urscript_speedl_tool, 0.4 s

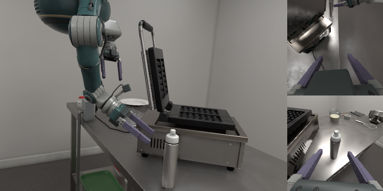R 33 263 715, 83 55 -14, -17 0 -99, 80. L -147 122 1129, 18 86 -48, -83 -12 -54, 79. Camera 433, 1 18 98, 100 -7 0

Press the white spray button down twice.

speedl(in_tool([0.001, 0.000, -0.001, 0.00, 0.00, 0.00]), a=5) # right
rq_move(0) # right
speedl(in_tool([0.000, 0.000, 0.000, 0.00, 0.00, 0.00]), a=5) # left
rq_move(2) # left
